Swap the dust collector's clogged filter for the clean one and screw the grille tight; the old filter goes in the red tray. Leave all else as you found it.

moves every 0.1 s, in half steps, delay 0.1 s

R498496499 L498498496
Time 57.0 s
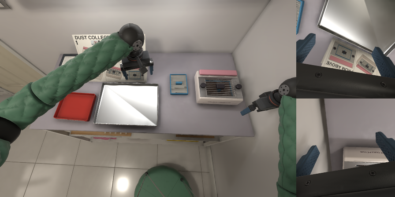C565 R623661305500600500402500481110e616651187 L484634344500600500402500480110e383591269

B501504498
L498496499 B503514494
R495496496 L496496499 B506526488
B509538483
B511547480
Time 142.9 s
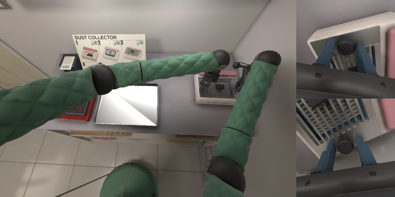C565 R621672345501600500511500599040e557624234 L572672349500600500533500594040e449604316

R498496499499384502500 L497496497500384500500
R498494499499380502500 L497496497500380500500
R498494499502380501500 L497498497500380500500
R498494499502384501500 L496498499500384500500e530514467
R498494499500382500500 L498496499500382500500
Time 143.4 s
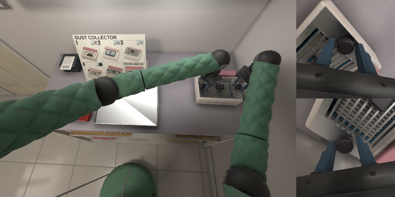C565 R621672345501600500417500555040e570620227 L572672349500600500431500572040e451612307

R497494500500380500500 L498496499500380500500
R496496499499382502500 L496498499500382500500
R497496497499382502500 L497496497502382501500e535510464
R498494499500382500500 L497496497502382501500
R497494500502390501460 L498496499501390498460
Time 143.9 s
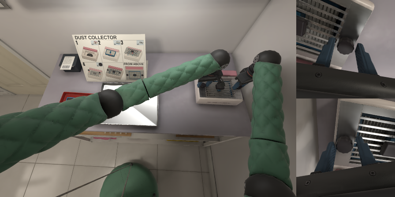C565 R621671345500600500414500448040e581614223 L572671349500600500405500469040e456619296

R498494499502432501500 L497498500500432500500
R498496499500476500500 L498496499502476501500
hold
L496496499
hold
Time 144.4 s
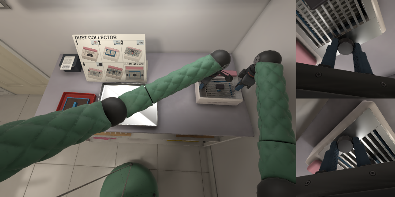C565 R621671345500600500443500418029e584612222 L572672349500600500426500433029e458621292

R496496499500510500500 L496496499500510500500
R497496497500550500500 L496496499500550500500
R496496499500594500500 L496496499501594498500e498468543
R496496499500616500500 L496496499500616500500
R496496499500618500500 L496496499500618500500
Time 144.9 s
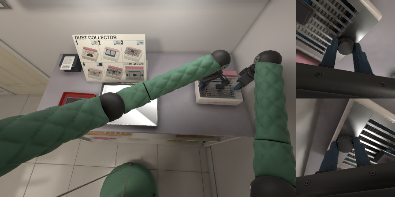C565 R621671345500600500407500464029e579615224 L572672349500600500401500486029e454617299

R496496499500618500500 L496496499501618498500
R496494499500622500500 L496496499500622500500e503458544
R496496499501620498500 L496496499500618500500
R493494499501620498500 L496496499500620500500
R493494499500618500500 L496496499500618500500
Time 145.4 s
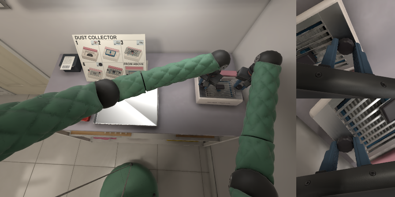C565 R621671344500600500427500568029e567621228 L572672348500600500444500583029e450610310

R493494502500618500500 L497496500500618500500
R493494502502620501500 L497496500500620500500e515458528
R493494502502618501500 L497496500500616500500
R493494502500614500500 L497496500500612500500
R492494504500616500500e466484544 L497496500501614498500
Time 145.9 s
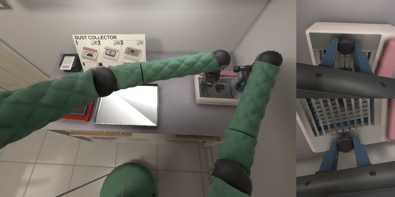C565 R622672344500600500526500597029e554624236 L572672348500600500547500588029e449602318

R492494504503616500500 L497496500501616498500
R493494502503616500500 L497496500500616500500
R493494502500612500500 L497496500501612498500e521466515
R493494502500616500500 L497496500501614498500
R493494502501614498500 L497496500500612500500
